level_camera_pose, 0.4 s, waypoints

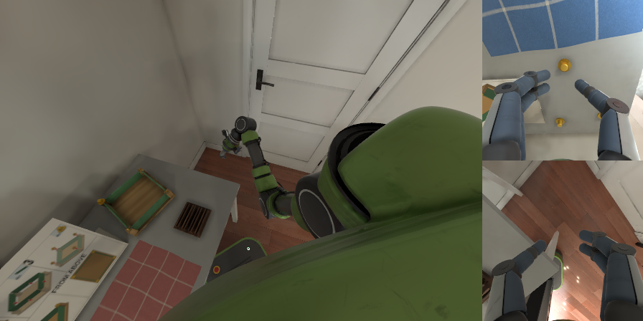R -61 725 515, -11 97 20, 82 -3 57, 50, tips 0 -34 146, 12 33 147, -12 33 147. L -702 767 -400, 4 100 6, -54 7 -84, 37, tips 0 28 145, 12 -27 146, -12 -27 146. Base. Camera 1657, 0 84 54, 100 0 0
R485681379489597520582497557050t500500500i500500500m500500500 L325692150504600506446507416037t500500500i500500500m500500500 B500500500

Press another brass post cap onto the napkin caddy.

R485681379489597520582498557050 L324700150503600505446506416037t500501500i500501500
